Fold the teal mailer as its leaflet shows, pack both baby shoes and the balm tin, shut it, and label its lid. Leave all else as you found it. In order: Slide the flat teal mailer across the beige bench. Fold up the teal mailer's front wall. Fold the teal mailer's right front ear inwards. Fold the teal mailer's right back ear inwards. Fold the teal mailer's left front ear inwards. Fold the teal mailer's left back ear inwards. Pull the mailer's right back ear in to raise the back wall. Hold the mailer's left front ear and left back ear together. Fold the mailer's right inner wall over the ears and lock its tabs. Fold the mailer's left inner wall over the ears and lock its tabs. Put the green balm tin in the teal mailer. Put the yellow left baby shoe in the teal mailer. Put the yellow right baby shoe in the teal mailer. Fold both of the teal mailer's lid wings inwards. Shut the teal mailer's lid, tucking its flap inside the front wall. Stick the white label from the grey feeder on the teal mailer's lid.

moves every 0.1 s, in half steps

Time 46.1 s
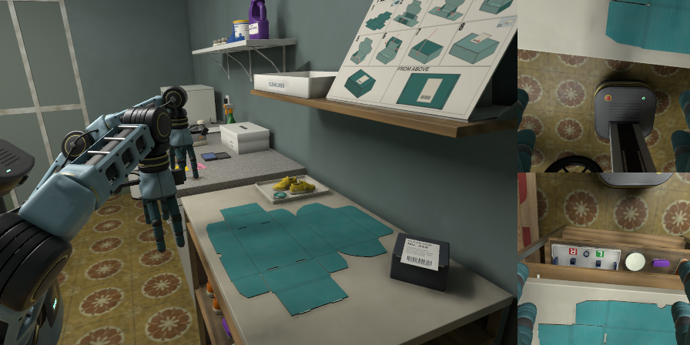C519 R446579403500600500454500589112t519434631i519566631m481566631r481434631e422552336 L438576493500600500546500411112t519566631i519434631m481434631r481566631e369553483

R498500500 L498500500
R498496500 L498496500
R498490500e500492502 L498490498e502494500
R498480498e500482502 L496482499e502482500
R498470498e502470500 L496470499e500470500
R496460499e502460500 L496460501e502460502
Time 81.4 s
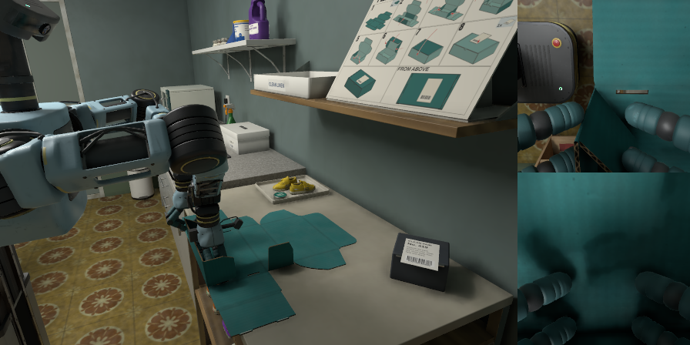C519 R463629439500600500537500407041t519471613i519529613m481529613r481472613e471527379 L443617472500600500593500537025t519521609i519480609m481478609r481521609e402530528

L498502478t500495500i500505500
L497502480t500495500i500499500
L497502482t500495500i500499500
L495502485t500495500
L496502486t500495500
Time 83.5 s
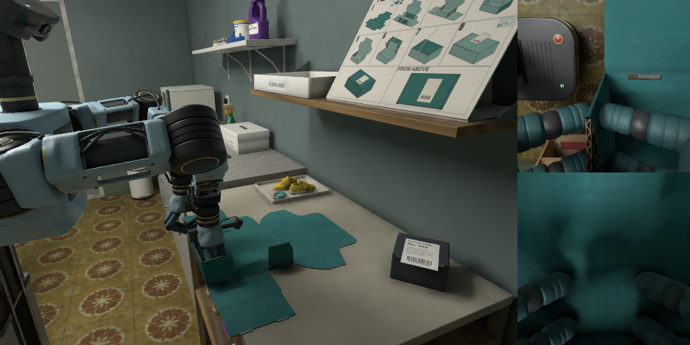C519 R463629439500600500537500407041t519471613i519529613m481529613r481471613e471527379 L442618468500600500593500537002t519504607i519486608m481486606r481510604e405531526

Lt500505500i500495500m500495500r500505500
L500500498t500521501i500486503m500486505r500516505
Lt500522505i500475510m500476512r500526512
Lt500516505i500478510m500475513r500528512
Li500491505m500489507r500520509
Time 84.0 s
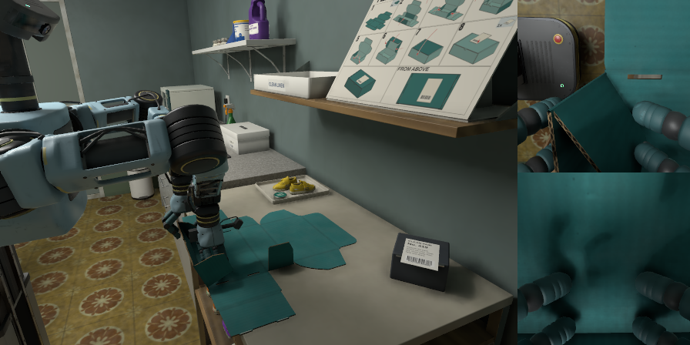C519 R463629439500600500537500407041t519471613i519529613m481529613r481471613e471527379 L442618468500600500593500537045t519527612i519466617m481463619r481533616e405531526

Li500504497m500503498r500507504
L500498498t500501501m500509494r500501500
L500480498r500498498
L500458500r500498499
L505428505
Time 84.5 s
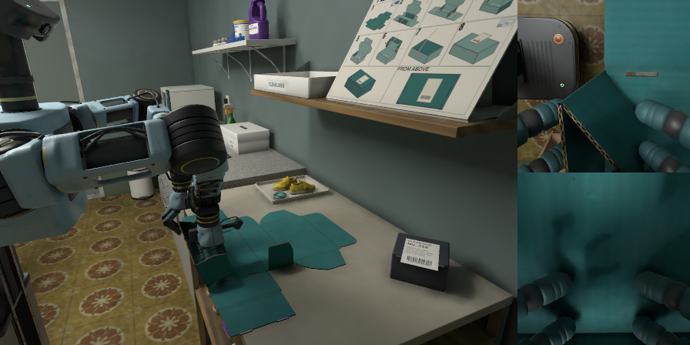C519 R463629439500600500537500407041t519471613i519529613m481529613r481471613e471527379 L442614468500600500593500537042t519529613i519470614m481470614r481535618e405530527

L511408516500506498500i500501499m500501499
L522418539500530488500m500501499
L531444564498560474500r500498499
L541472589498584464500r500494495e406498548
L547490604498594460500r500494495
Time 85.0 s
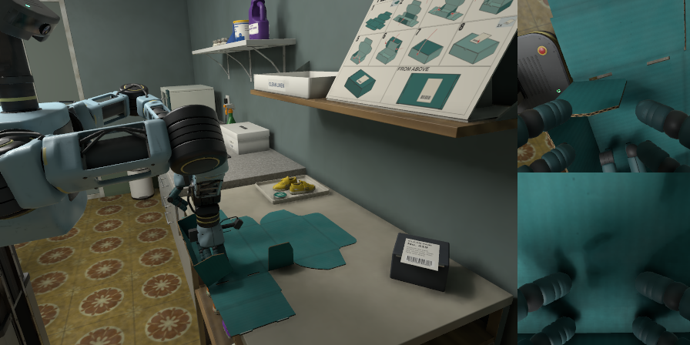C519 R463629439500600500537500407041t519471613i519529613m481529613r481471613e471527379 L448602479514599496599487505041t519529613i519471613m481471613r481532615e393525533

L554500609499596458500
Rt500498501 L558506606499596458500
R499508496504500489500e501504496 L565514599499598456500
R499508494509500478500e501502496 L575522587499598456500
R499508494513500468500e503506491 L589530575499596456500
